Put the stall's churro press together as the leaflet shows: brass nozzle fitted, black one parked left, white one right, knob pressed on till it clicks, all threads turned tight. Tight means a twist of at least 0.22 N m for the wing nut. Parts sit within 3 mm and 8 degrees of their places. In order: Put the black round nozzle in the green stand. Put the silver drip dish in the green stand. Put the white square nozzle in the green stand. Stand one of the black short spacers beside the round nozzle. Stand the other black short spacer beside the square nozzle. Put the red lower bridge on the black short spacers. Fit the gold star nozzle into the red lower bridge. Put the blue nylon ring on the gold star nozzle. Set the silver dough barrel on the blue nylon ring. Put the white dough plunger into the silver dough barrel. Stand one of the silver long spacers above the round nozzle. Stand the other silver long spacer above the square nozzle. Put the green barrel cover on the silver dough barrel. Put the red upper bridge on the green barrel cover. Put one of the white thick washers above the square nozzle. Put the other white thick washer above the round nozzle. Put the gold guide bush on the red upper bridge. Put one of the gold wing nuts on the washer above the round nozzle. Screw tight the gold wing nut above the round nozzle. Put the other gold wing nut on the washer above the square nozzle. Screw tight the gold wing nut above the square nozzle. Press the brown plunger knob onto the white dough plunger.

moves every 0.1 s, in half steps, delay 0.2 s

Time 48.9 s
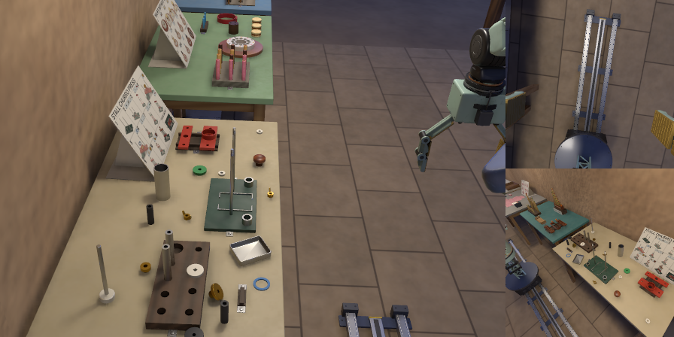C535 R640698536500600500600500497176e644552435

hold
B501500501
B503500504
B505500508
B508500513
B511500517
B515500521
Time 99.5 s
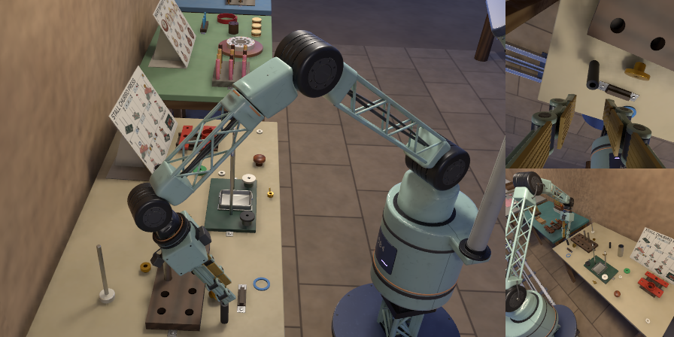C535 R490765491549587512477500597044e534623526

R500558500
R500554500
R500546500
R500534500
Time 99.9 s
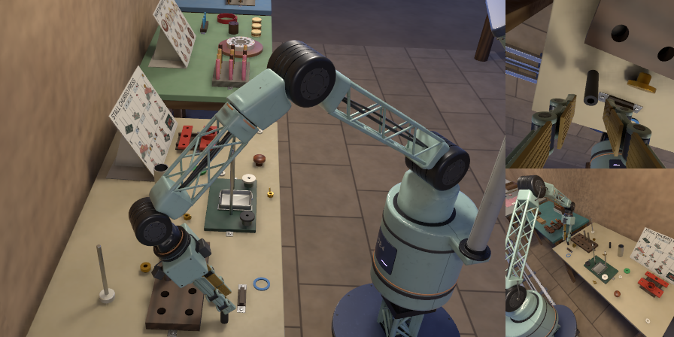C535 R490776491549586512477500597044e530628525

R500524500
R498516501
R500508500
hold
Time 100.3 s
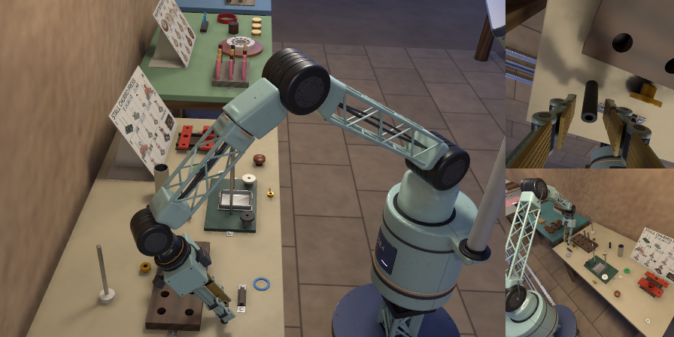C535 R490783491549586512477500597044e528632523

hold
hold
R500500500500500500460
R500500500500500500460
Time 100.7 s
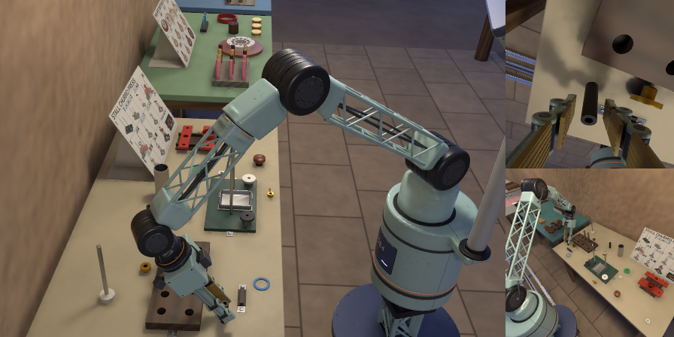C535 R490783491549587511477500597044e528633523

R500500500500500500460
R500500500500500500460
R500500500500500500469
hold
hold
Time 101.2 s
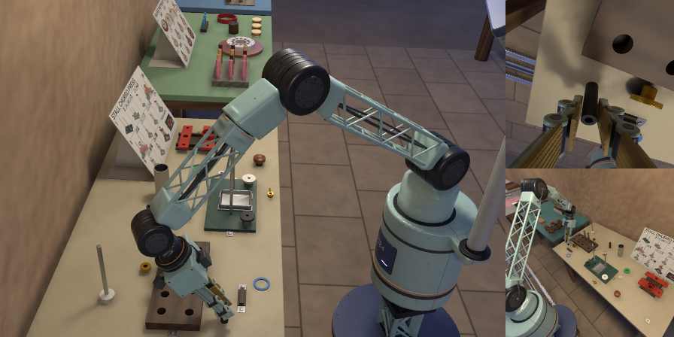C535 R490783491549587511477500597020e528632523

hold
R500494500
R500480500
R500458506
R499434519
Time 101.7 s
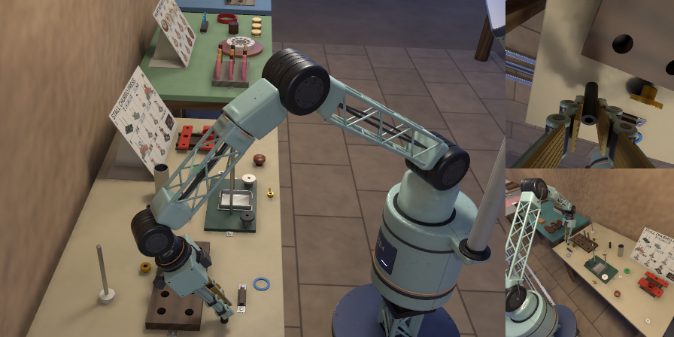C535 R490783491549587511477500597019e528632523

R499420540
R500416563
R501424581
R502430591
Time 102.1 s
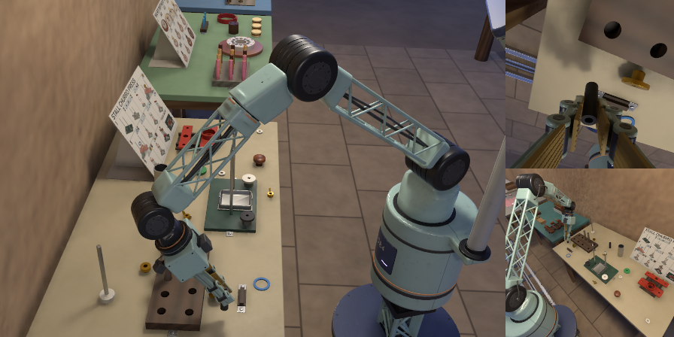C535 R490771495548587511477500597019e532624528

R501436594
R500438596
R500438596
R500438598
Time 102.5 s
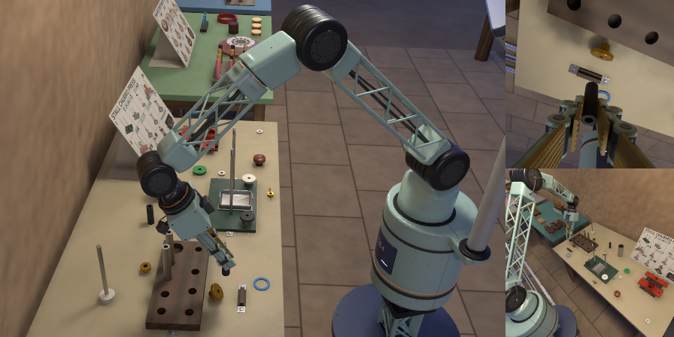C535 R490756513548587510477501597019e538612541

R502440598
R502440596
R500440596
R500438598
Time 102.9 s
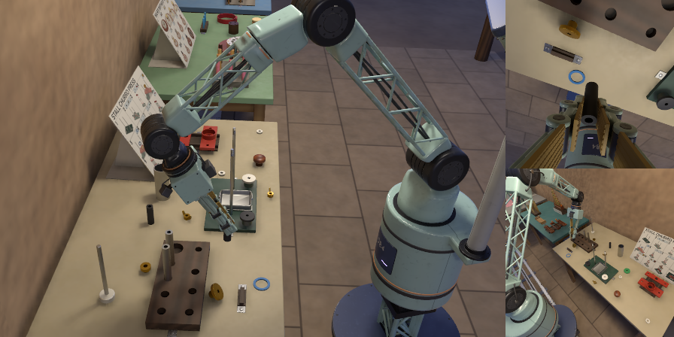C535 R490743533548587510478502597019e543602554

R500438598
R500440598
R500440596
R500440598
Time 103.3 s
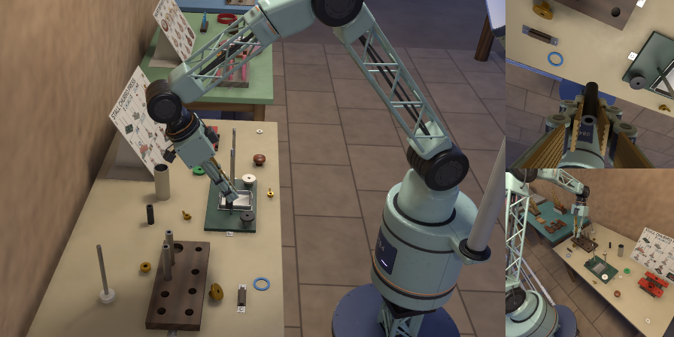C535 R491730554548587510478502597019e549595566

R500438598
R500440598
R502442596
R500446592
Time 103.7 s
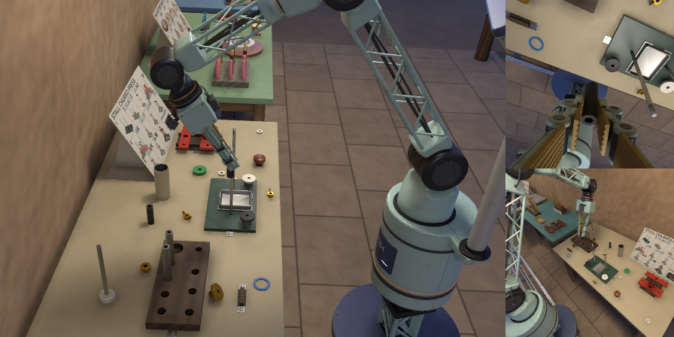C535 R491717574548587510478502597019e555590576

R499454582
R500464569
R500476550
R500486534
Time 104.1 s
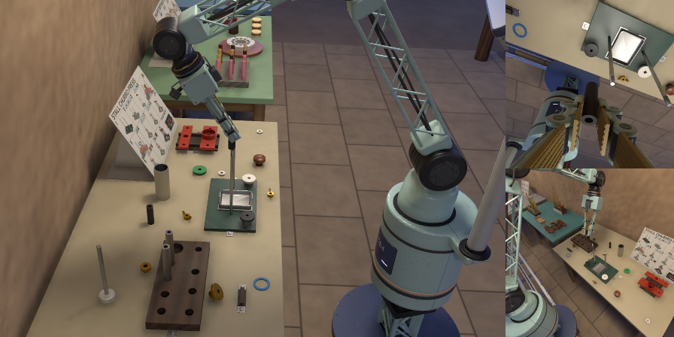C535 R491705594548587510478502597019e560586587

R499494517
R498498507
hold
hold
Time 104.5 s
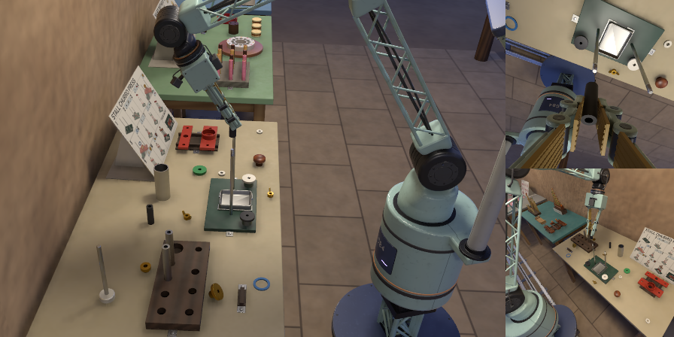C535 R491702600549587511477501597019e561586588

hold
R500510500
R500522500
R500536500
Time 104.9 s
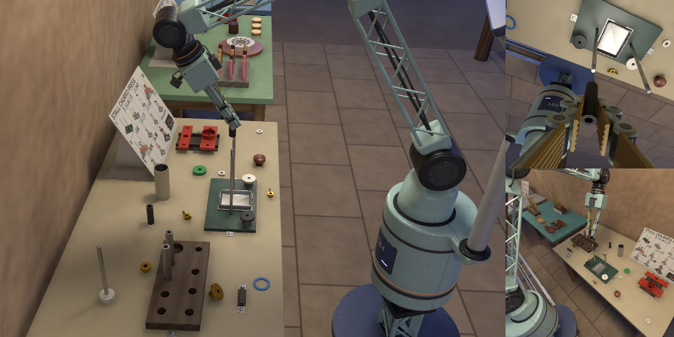C535 R491702600549587512477500597019e560586588

R500544500
R500542500
R500532500
R500522500
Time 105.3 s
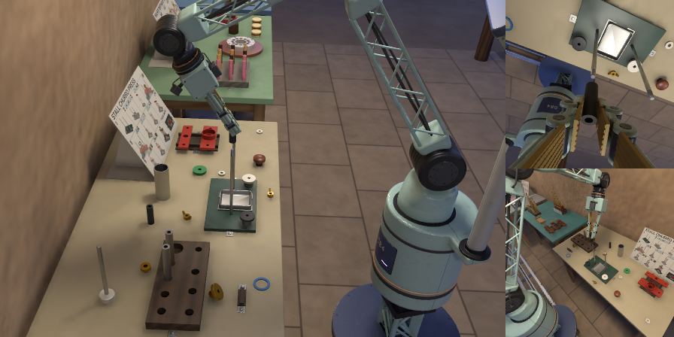C535 R491708600549586512477500597019e558588588

R500516500
R500512500
R500508500
R500506500
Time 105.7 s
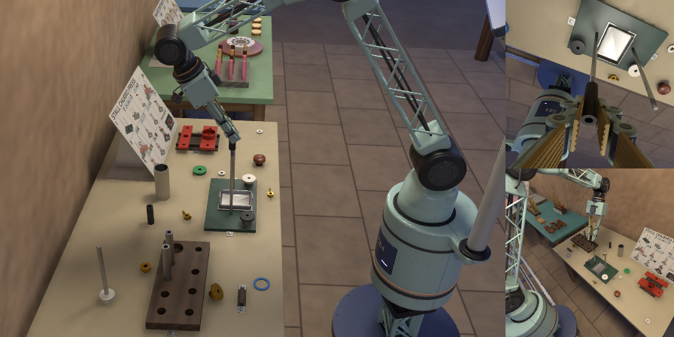C535 R491714600549586512477500597019e556589588

hold
R500500500
hold
R500502500
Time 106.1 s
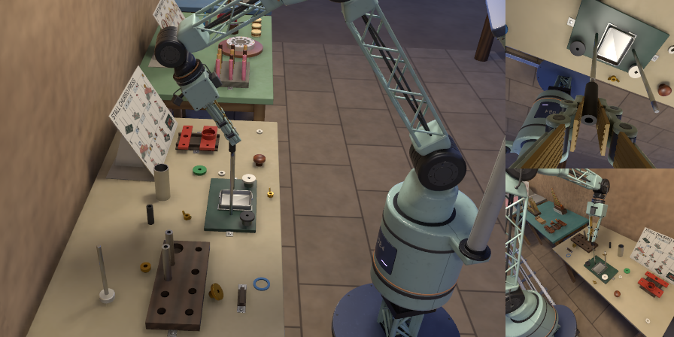C535 R491715601549586511477500597019e555589588

R500514500
R500528500
R500544500
R500556500
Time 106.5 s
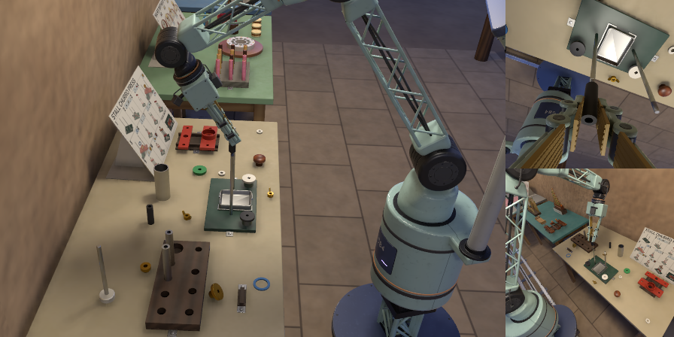C535 R491716601549587511477500597019e555589588

R498564501
R500566500
R500564500
R500564500
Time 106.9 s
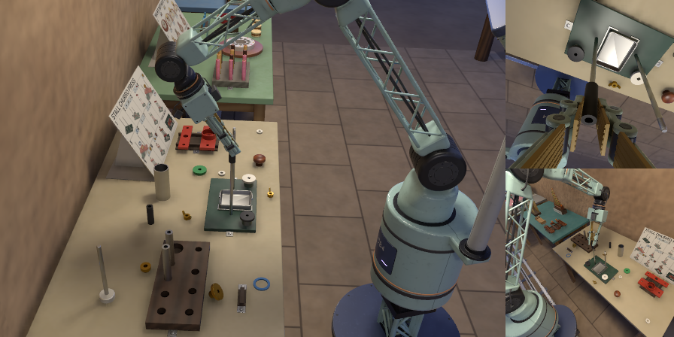C535 R491728601550586512477500597019e550593588

R500566500
R500564500
R500564500
R500564500
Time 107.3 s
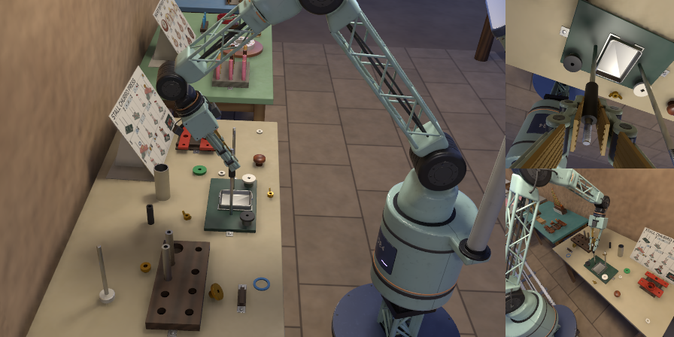C535 R491741601550586512477500597019e544598588

R500564500
R500564500
R500564500
R500566500
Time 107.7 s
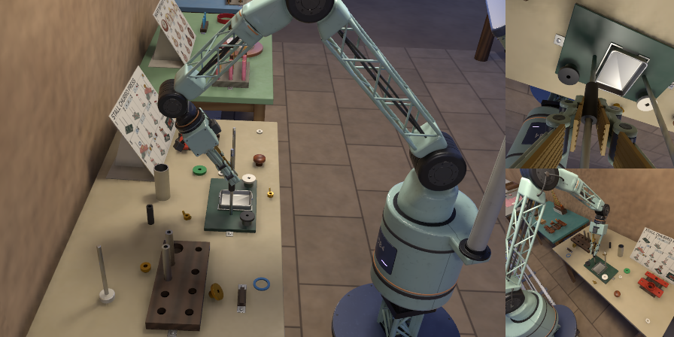C535 R491755601550586512477500597019e537604589

R500564500
R500564500
R500554500
R500544500
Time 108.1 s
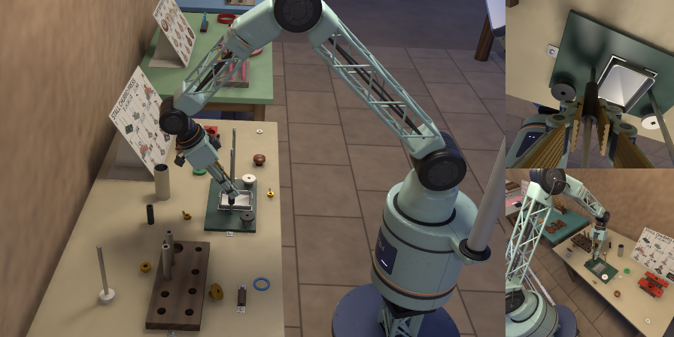C535 R491769601550586511477500597019e530610589

R500530500
R500520500
R500510500
hold
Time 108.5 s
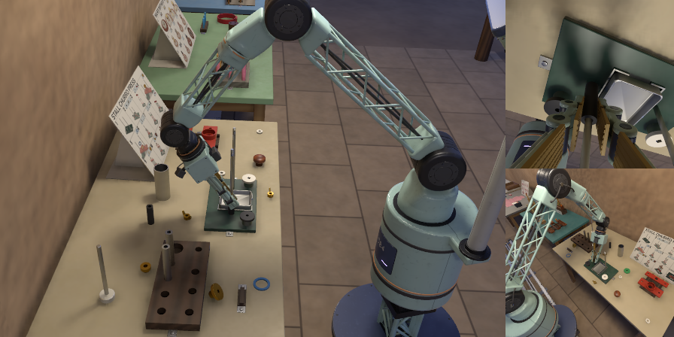C535 R491779601549586512477500597019e526615589

hold
R498502501500500500514
hold
hold
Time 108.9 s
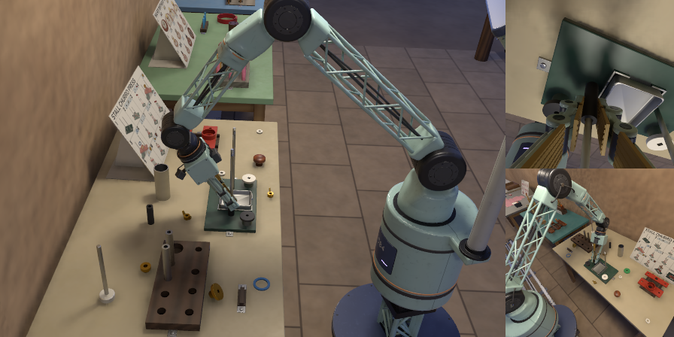C535 R491780601549586512477500597019e525616589

hold
hold
hold
R500494500
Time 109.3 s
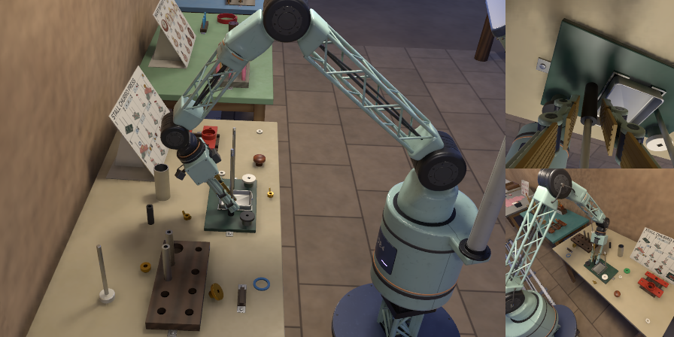C535 R491780601549586512477500597034e525616589

R500482500
R500460500
R500436500
R493424498
R479430494500500500500
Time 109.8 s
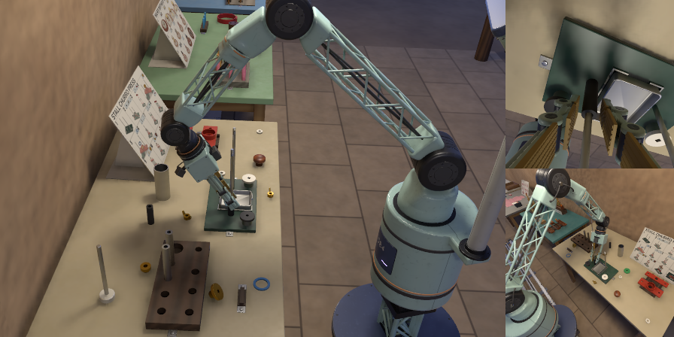C535 R491776601549586512477500597033e527613589

R453452489
R428478484
R406498480499500496510
R396508481
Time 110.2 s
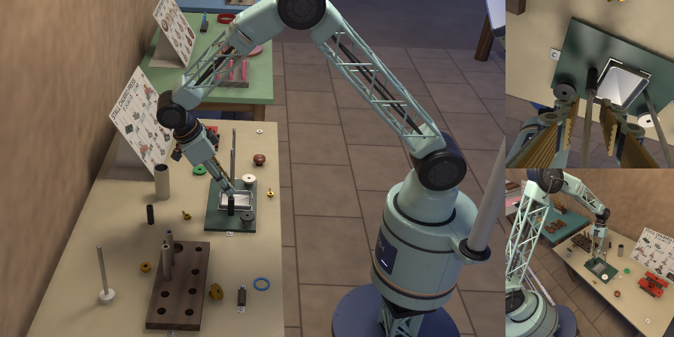C535 R487762600547587512477500597034e533608588

R390510483
R389512485
R390510487
R388510488
